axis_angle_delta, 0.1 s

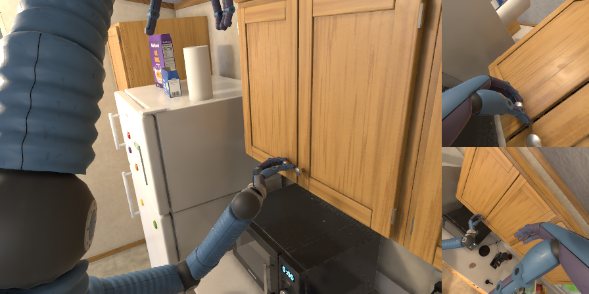R 436 42 1970, 0 0 -100, 100 0 0, 116, tips 15 -27 139, 23 111 142, 6 111 142, -11 111 137. L 819 251 1504, 99 -9 14, -9 -100 0, 30, tips 15 -20 144, 23 -65 142, 6 -65 142, -10 -61 137. Camera 224 -522 1964, 39 85 -36, 89 -44 -9

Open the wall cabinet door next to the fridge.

right position: 0.1 0.0 -0.1
left position: 0.1 0.1 -0.1; rotation: -0.68 0.73 0.08 0.1; gripper: 0.0; thumb: 0.1 -3.7 -0.3; index: -0.2 1.8 -0.7; middle: 0.0 0.9 -0.4; ring: 0.0 0.1 0.0
